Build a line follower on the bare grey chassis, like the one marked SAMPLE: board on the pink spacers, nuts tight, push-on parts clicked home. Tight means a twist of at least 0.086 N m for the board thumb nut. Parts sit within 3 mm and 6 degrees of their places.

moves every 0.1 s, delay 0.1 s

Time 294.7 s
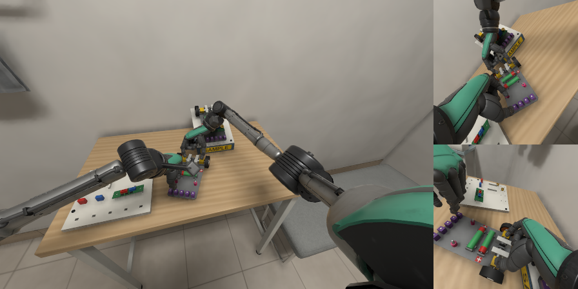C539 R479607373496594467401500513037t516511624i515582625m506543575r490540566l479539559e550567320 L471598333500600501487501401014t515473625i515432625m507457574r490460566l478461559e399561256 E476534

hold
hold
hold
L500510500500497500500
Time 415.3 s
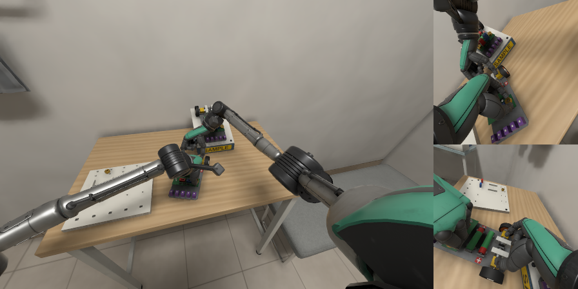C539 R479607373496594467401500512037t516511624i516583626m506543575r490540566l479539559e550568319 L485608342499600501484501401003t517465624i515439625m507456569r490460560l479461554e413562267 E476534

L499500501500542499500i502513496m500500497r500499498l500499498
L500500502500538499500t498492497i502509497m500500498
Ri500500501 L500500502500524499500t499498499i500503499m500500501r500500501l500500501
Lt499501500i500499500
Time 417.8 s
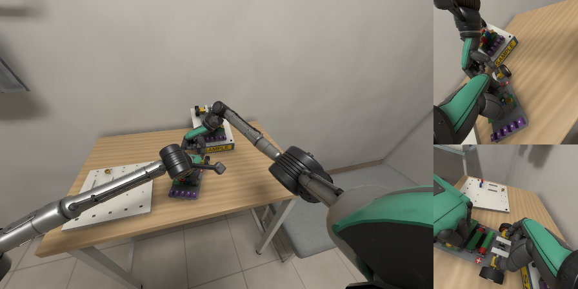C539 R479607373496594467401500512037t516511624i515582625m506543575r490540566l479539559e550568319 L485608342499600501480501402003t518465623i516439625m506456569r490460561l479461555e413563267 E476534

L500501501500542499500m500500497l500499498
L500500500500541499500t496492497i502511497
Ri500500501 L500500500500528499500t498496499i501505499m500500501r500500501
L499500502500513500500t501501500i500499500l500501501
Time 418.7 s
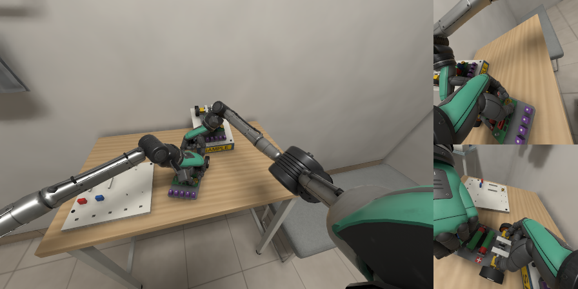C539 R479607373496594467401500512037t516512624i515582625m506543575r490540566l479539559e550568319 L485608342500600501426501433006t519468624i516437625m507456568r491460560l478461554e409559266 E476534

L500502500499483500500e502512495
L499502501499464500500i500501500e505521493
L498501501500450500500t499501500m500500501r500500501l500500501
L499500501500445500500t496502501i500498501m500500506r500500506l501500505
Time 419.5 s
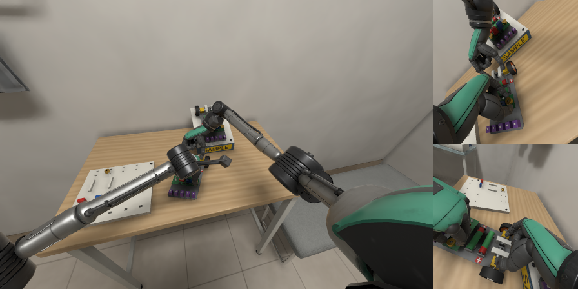C539 R479607373496594467401500512037t516511624i515582626m506543575r490540566l479539559e550568319 L485608342501600500511500401008t515469624i515435626m507456573r491460565l479461558e420569267 E476534

L500500501500496501500i502513496m500500497r500500497
Lm500500497r500500497l501499498
L500500501500513501500m500500497r500500497l501499498e489494498
L500500501500529500500m500500497l500499498
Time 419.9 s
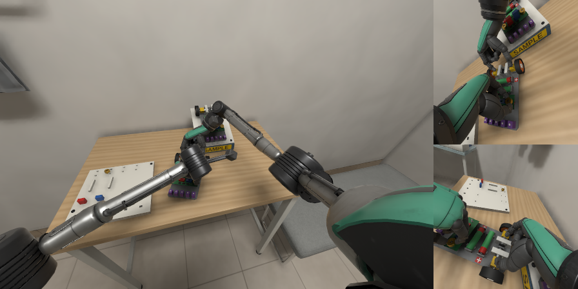C539 R479607373496594467401500512037t516511624i515582626m506543575r490540566l479539559e550568319 L485608342501600501536501407004t515466624i516439625m507456570r490460562l479460556e424570268 E476534

L499500501499538500500m500500497r500499497l500500498
Ri500501499 L499501501499541499500
L500501501500542499500m500500497r500499497l500499498
L500500501500541499500e481488495
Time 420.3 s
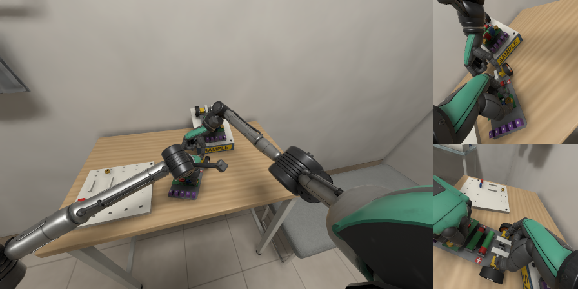C539 R479607373496594467401500512037t516511624i515582625m506543575r490540566l479539559e550568319 L485608342500600500488500401003t517465623i516439625m507456566r490459558l479460553e415567265 E476534

L499500501500541499500
Ri500499501 L499500501500541499500t496491497i502512496m500499498r500499499l500499499
L500500501500530499500t497496499i501506498m500500499
L499500502500515499500t500501500i500499500m500500501r500500501l500500501
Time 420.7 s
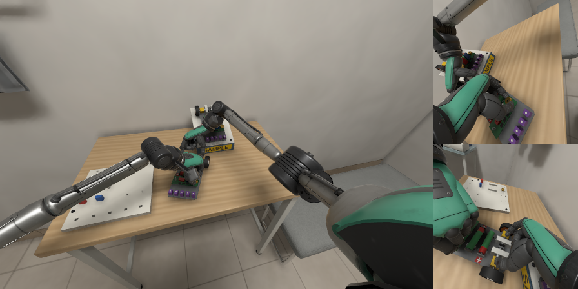C539 R479607373496594467401500512037t516512624i515583625m506543575r490540566l479539559e550568319 L485608342500600500434500425002t519464623i516439625m507456564r490459557l478458552e409563264 E476534

Rt496500500 Lt500501500i500497500r500501501l500501501
Lt499502500i500497500
hold
hold
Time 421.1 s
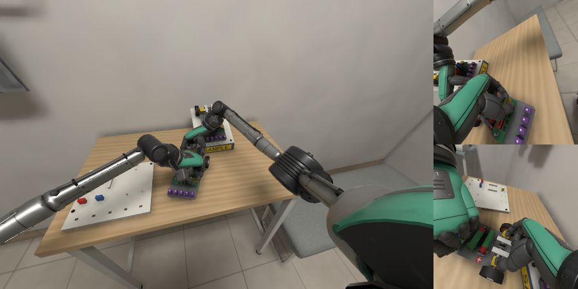C539 R479607373496594467401500512037t516512624i515583626m506543575r490540566l479539559e550568319 L485608342500600500425501434005t520466623i516437625m507456565r490459557l478459552e410562265 E476534

L499501501500479500500t499501500e502513494
L499501501500457500500t495503501i499500501m499501509r500501509l501502507
L499500501500446500500i500502501
L499499501500448500500t497500500i500501500
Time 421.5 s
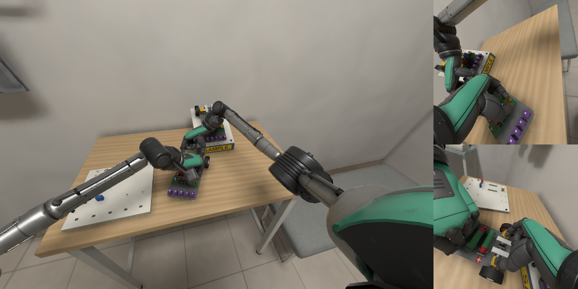C539 R479607373495594467401499512037t516511624i515582626m506543575r490540566l479539559e550568319 L484608342501600500447500415007t518468624i515436625m507456567r490460559l478460554e410566263 E476534

L500499501501467500500t500491498i501507498m500499501r500499500l500500501
Lt501485496i502512496m500500497r500500497l500500497
L500501501500498501500t501486496i502514496l501500497
L500501501499502501500m500500497r500500497
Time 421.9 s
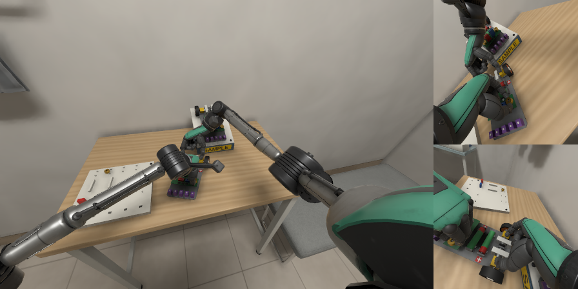C539 R479607373495594467401499512036t516512624i515583626m506543575r490540566l479539559e550568319 L484608342501600501493501400004t515466624i516438625m506457572r490460564l479461558e415570264 E476534

L500501501499515500500m500500497r500500497l501499498
L500501501500528500500m500500497l500500498
Ri500500499 L499501501500534500500m500500497r500500497l500500498
Ri499500499 L500501501500536500500m500500497l500500498
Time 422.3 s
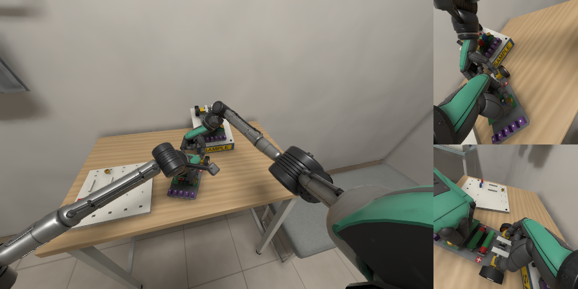C539 R479607373495594467401499512037t516511624i515582626m506543575r490540566l479539559e550568319 L484608342500600501473501404003t516465624i516439625m506457568r491460561l479460555e413568263 E476534

L500501502500536499500m500500497r499500497l500499498
L501500502500534499500t497492498i501510497r500500498
L501500501500522499500t498497499i501503499m500500501r500500501l500500501
L501501500500510500500t498500500i500499500
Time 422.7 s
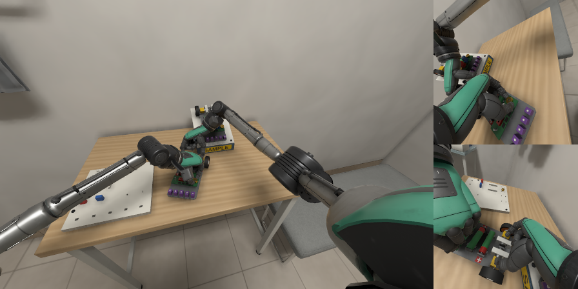C539 R479607373496594467401500512037t516511624i515582625m506543575r490540566l479539559e550568319 L484608343500600501434501425003t520465624i515438625m506457565r490460558l479460553e410565263 E476534

Lt499501500m500500502
Ri501500501 Lt499501500i500498500
Lt499502500i500498500
hold
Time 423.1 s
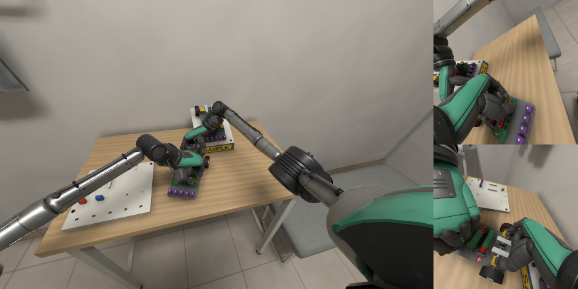C539 R479607373496594467401500512037t516512624i515583625m506543575r490540566l479539559e550568319 L484608342500600501424501435006t519467624i516436625m506457567r491460560l479460554e411565264 E476534

L500500501500496500500
L500500501500481500500t499501500m500500502r500500502l500500502
L500501501499464500500t498502500
L500501500499454500500t497503500m500500502
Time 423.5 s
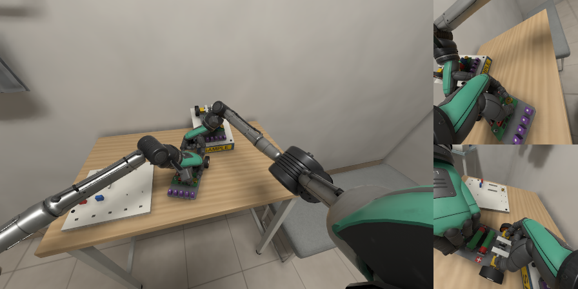C539 R479607373495594467401500512037t516511624i515582626m506543575r490540566l479539559e550568319 L484608343500600500437500423008t518469624i515435625m506457568r491460561l479460555e410565263 E476534

L501500500500452500500t497499500i500503500m500500506r500500505l500501504
L501499501501451500500t498496500i500505500e521508508
L501499501501454500500i500505500
L500500501500471501500t500499500i500503499
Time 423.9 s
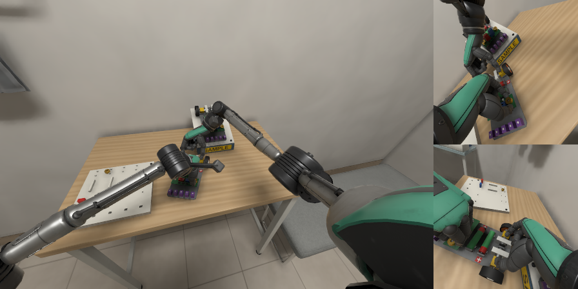C539 R479607373496594467401500512037t516511624i515582626m506543575r490540566l479539559e550568319 L484608342501600501501501400006t515468624i515437626m506457574r491460566l478461559e415569264 E476534

Ri499500500 Lt501495498i501507497m500500498r499499498l501499499
Lt502490497i502512496m500500497r500500497l501499497
L500500501500503500500t502488496i502512496m500500497
L500500501500515500500t501490497i501510497m500500497r500500497l501500497
